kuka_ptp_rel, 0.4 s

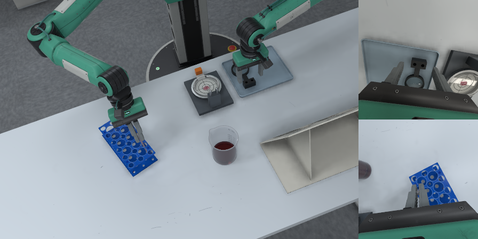R joints 78 55 -73 92 -107 73 -147, 714 -343 854, 43 11 -90, 9 -99 -8, 5. L joints 95 29 -100 103 93 -82 79, 555 79 808, 0 0 -100, 10 -100 0, 68. Torso joints 482. Camera 1474 -258 1962, -58 4 -82, 24 96 -12

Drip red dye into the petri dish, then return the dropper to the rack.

R: PTP_REL {A1 0.48, A2 0.04, A3 0.19, A4 0.09, A5 0.58, A6 0.89, A7 -0.07}
R: GRIP(31.3)
L: PTP_REL {A1 -1.90, A2 -0.30, A3 -0.87, A4 -0.24, A5 -2.01, A6 1.40, A7 0.33}
